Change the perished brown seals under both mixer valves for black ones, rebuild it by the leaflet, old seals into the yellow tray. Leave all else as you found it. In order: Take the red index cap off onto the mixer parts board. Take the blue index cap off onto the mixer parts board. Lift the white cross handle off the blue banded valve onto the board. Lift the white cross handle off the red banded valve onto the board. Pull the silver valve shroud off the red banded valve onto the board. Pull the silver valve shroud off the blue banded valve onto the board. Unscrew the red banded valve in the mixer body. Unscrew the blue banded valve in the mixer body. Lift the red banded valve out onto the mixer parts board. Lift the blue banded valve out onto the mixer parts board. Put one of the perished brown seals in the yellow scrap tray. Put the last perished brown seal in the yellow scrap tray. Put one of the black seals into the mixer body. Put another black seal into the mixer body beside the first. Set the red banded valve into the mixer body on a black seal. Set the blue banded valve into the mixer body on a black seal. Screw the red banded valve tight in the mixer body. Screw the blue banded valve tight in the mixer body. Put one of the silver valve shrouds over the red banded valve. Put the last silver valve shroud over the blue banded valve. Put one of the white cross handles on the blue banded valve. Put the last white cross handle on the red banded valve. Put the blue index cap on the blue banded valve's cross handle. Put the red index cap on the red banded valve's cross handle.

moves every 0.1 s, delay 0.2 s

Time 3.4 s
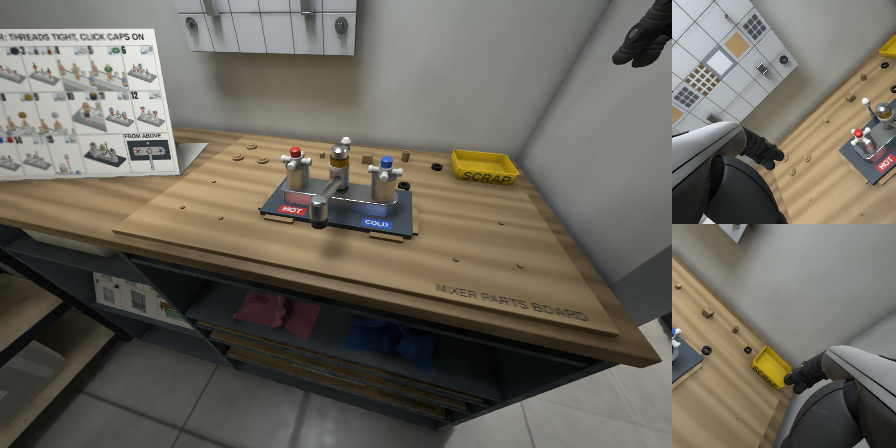C542 R563502298500600500525500597096t515488623i521606624m504606625e607499248 L444489314500600500475500403096t515512623i521394624m504394625e393495278

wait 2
R500501500 L500501500
Re501499499 Le498499499
hold
R500500500e502496497 L500500500e496496498
Re502496496 Le495496497
Re502495495 L500500500e495495496
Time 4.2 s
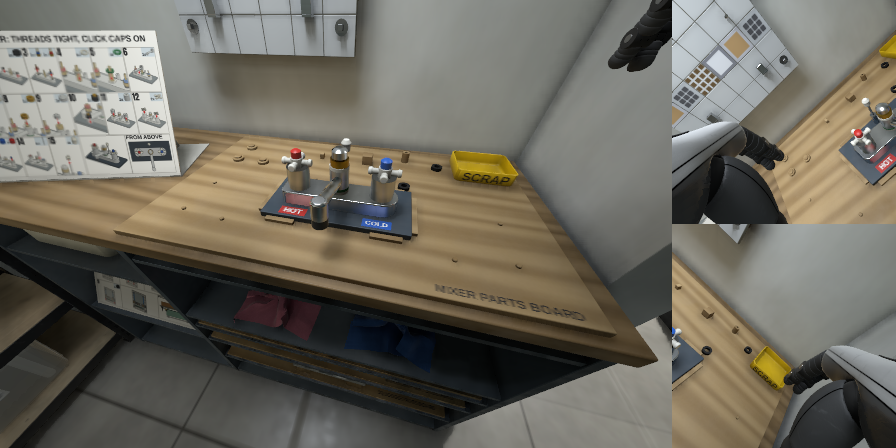C542 R563503299500600500525500597096t515488623i521606624m504606625e608500248 L444490314500600500475500403096t515512623i521394624m504394625e392496278

Re503496496 Le495495496
Re503494495 L500501501e494494495
Re503493494 Le493493495
R500501500e503493494 Le493493494
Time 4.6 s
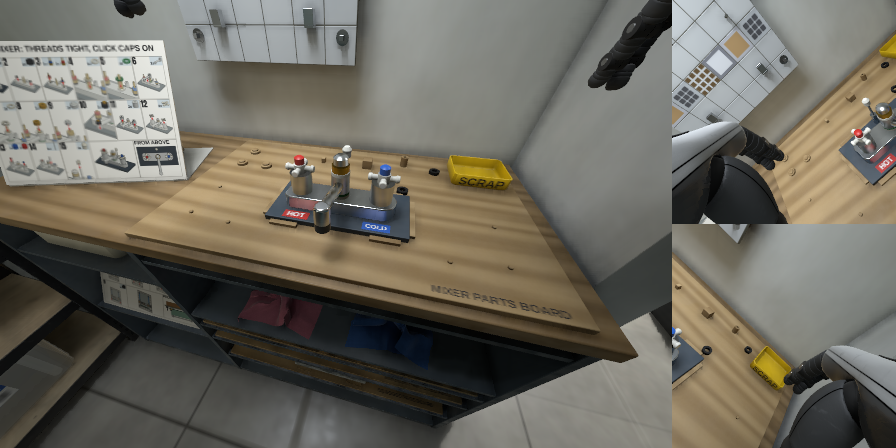C542 R564508302500600500525500597096t515488623i521606624m504606625e609503249 L445495317500600500475500403096t515512623i521394624m504394625e391499279

Re503492493 L500501501e493492493
Re503492493 Le493491493
Re503490492 Le492490493
Re503490492 Le492489492
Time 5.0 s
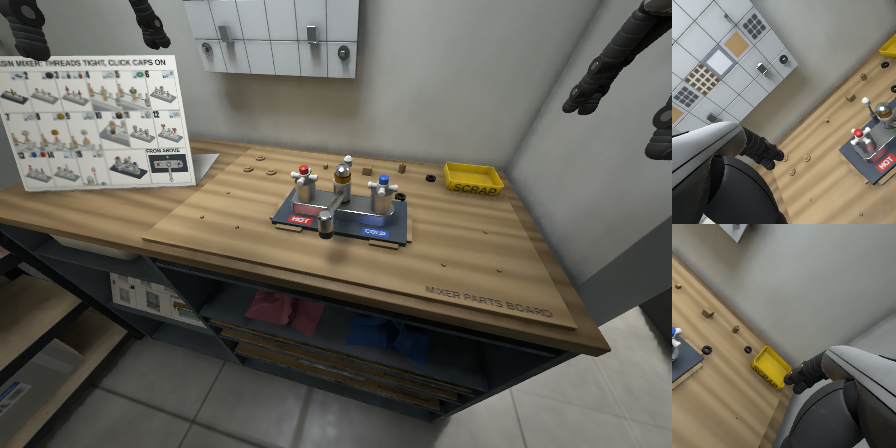C542 R565515305500600500525500597096t515488623i521606624m504606625e612506250 L446502321500600500475500403096t515512623i521394624m504394625e389502280

Re503490492 Le492489492
Re502489491 Le492489491
Re502489491 Le493488491
Re502489492 Le494488492
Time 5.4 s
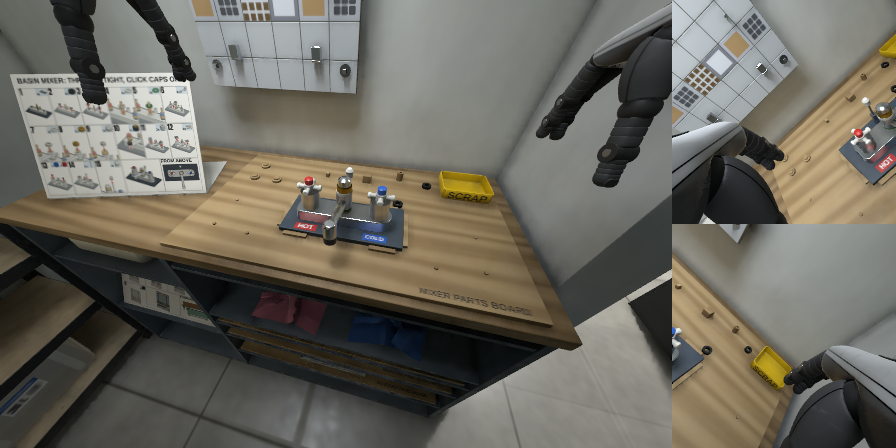C542 R566523310500600500525500597096t515488623i521606624m504606625e614511251 L447510326500600500475500403096t515512623i521394624m504394625e387506282

Re501489492 Le494488492
Re501490492 Le494488492
Re501489492 Le494488492
Re501489492 Le495487492
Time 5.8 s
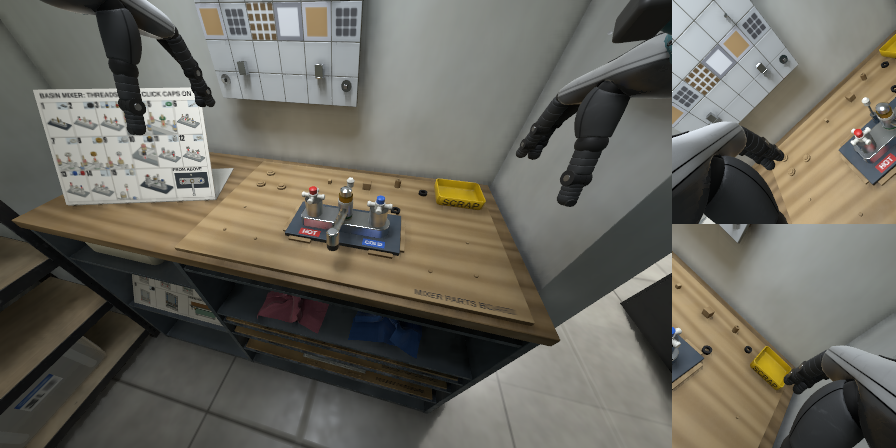C542 R567534315500600500525500597096t515488623i521606624m504606625e616516253 L449520331500600500475500403096t515512623i521394624m504394625e385511283

Re500489493 Le495488493
Re500489493 Le495487493
Re500487492 Le495485492
Re500486492 L500500499e495484492
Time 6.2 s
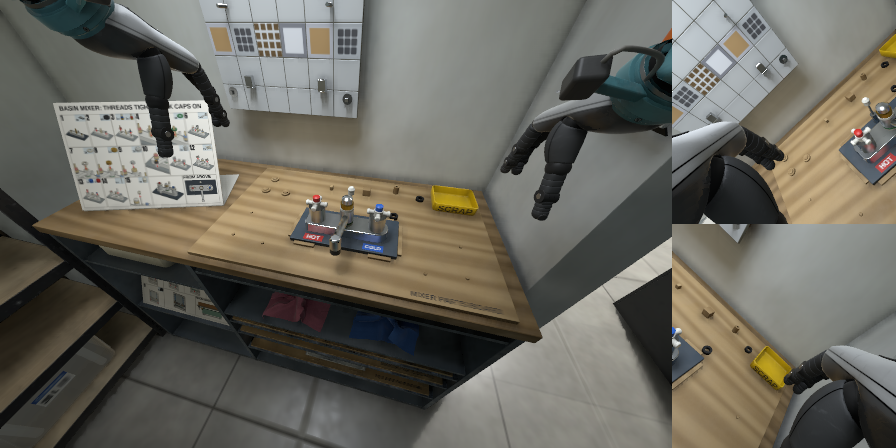C542 R568543320500600500525500597096t515488623i521606624m504606625e617520254 L450529335500600500475500403096t515512623i521394624m504394625e384514285

Re500487492 Le496484492
R500500500e500487493 Le496485493
Re499488494 Le497486494
Re499488494 Le497485494
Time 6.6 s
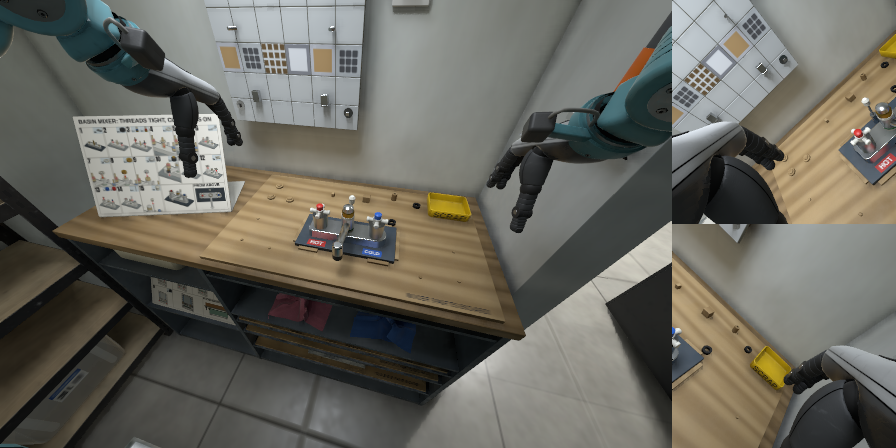C542 R570553325500600500525500597096t515488623i521606624m504606625e619525256 L451540340500600500475500403096t515512623i521394624m504394625e383518286

Re499487494 L500499500e497484494
Re499486494 Le497484494
Re499487495 Le498485495
Re499489496 Le498486496
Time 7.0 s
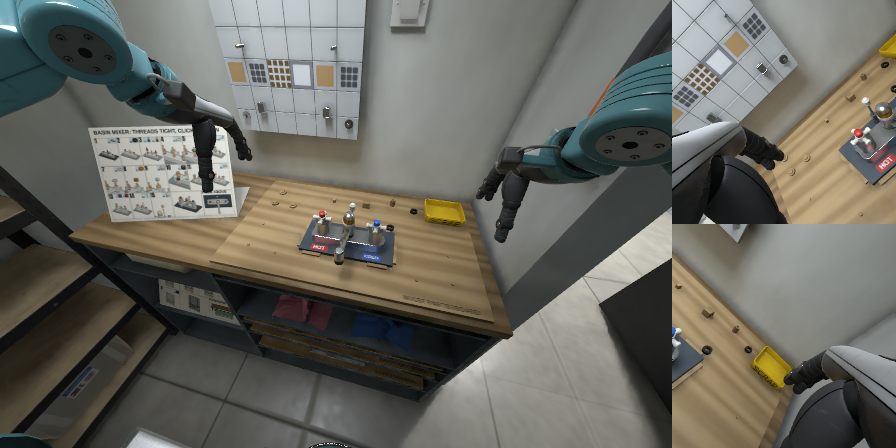C542 R571563329500600500525500597096t515488623i521606624m504606625e619529257 L452549344500600500475500403096t515512623i521394624m504394625e383521288

R500499500e499490496 Le498487496
Re499491496 Le498489497
Re499492497 Le499491497
Re499493498 L500499500e499492498
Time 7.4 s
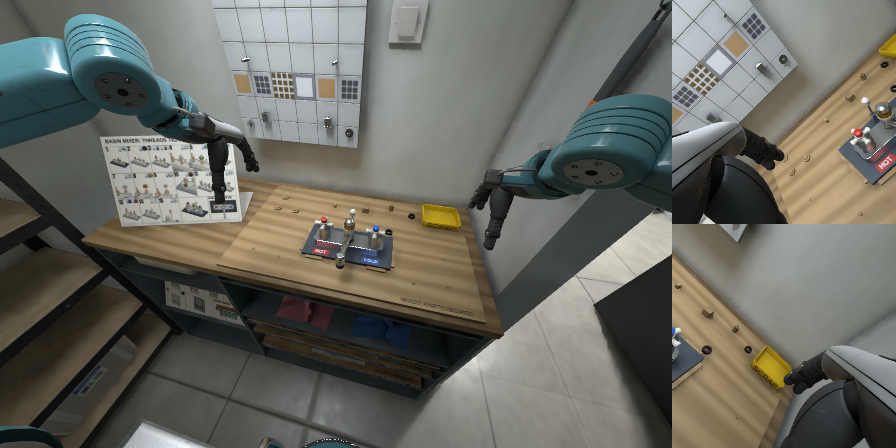C542 R571570331500600500525500597096t515488623i521606624m504606625e619531258 L453556347500600500475500403096t515512623i521394624m504394625e383522289

Re499495498 L500499500e499493498
Le498493497
hold
R500499500e500496499 Le500497499
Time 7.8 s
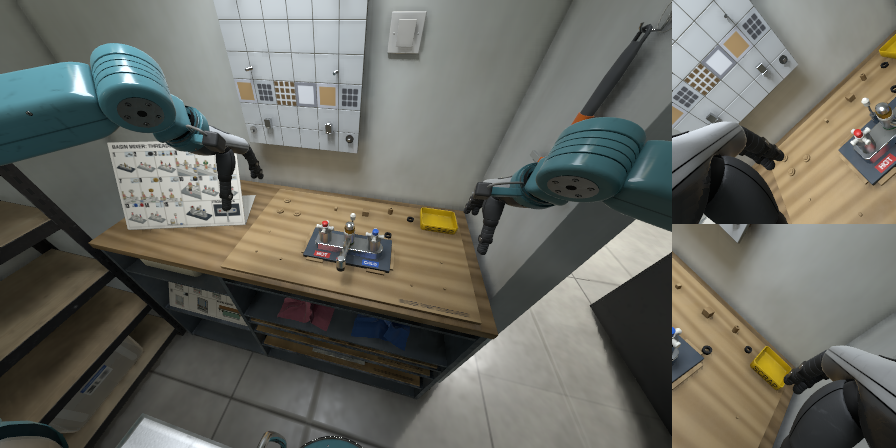C542 R572576334500600500525500597096t515488623i521606624m504606625e619534259 L453562349500600500475500403096t515512623i521394624m504394625e383525290

hold
hold
hold
R500500500
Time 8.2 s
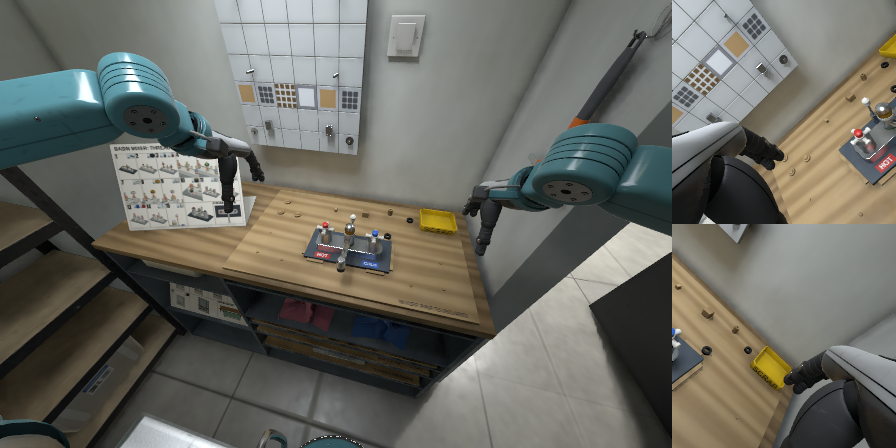C542 R572577334500600500525500597096t515488623i521606624m504606625e619534259 L453564350500600500475500403096t515512623i521394624m504394625e383524290

hold
hold
hold
Li498500500m500512501
Li496500500m500543488
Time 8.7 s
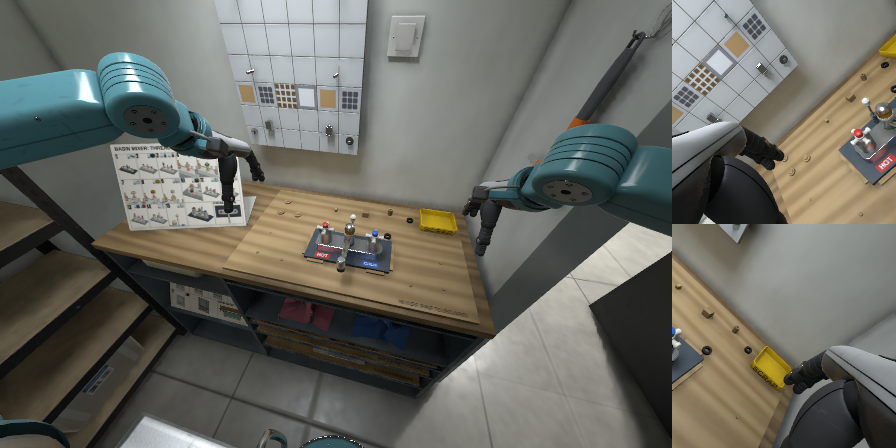C542 R572577334500600500525500597096t515488623i521606624m504606625e619534260 L453564350500600500475500403096t515512623i521394624m504394625e383524290

Li495500500m501559464
Li496500500m502546454
Lm502522464
hold
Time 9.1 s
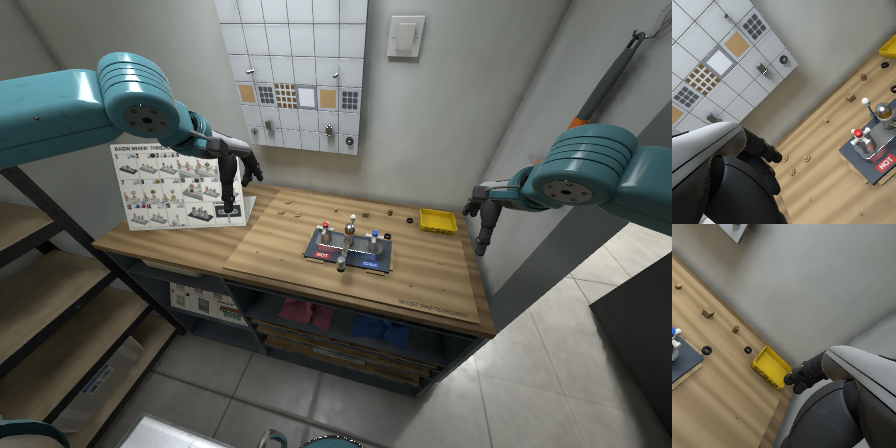C542 R572577334500600500525500597096t515488623i521606624m504606625e619534260 L453564350500600500475500403077t515512623i517394624m505445604e383524290

Lm500502493
Lm500501495
hold
Ri498500500m500488501
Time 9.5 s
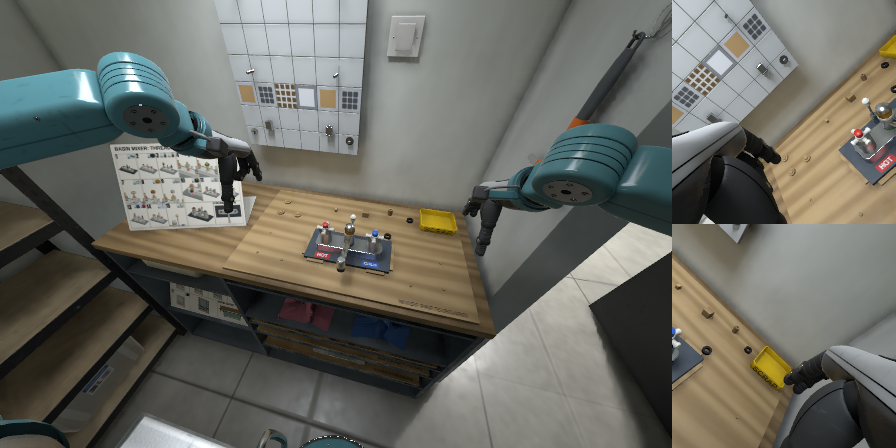C542 R572577334500600500525500597096t515488623i521606624m504606625e619534260 L453564350500600500475500403072t515512623i516395624m506456578e383524290

Ri496500500m500457488
Ri495500500m501441464
Ri496500500m502454454
Rm502478464
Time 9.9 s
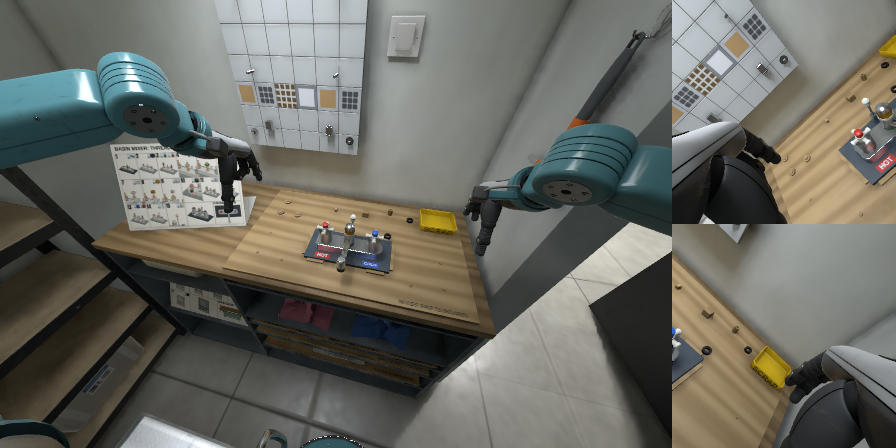C542 R572577334500600500525500597089t515488623i519605624m504578621e619534260 L453564350500600500475500403071t515512623i516395624m506457575e383524290

hold
Rm500498493
Rm500499495
B502501500
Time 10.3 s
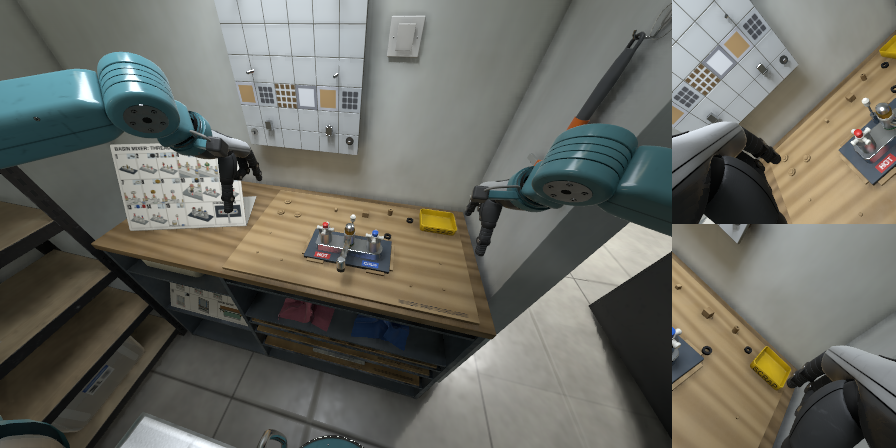C542 R572577334500600500525500597072t515488623i516605624m506544579e619534260 L453564350500600500475500403071t515512623i516395624m506457575e383524290

B511506500
B523514500
B535521501
B544525501
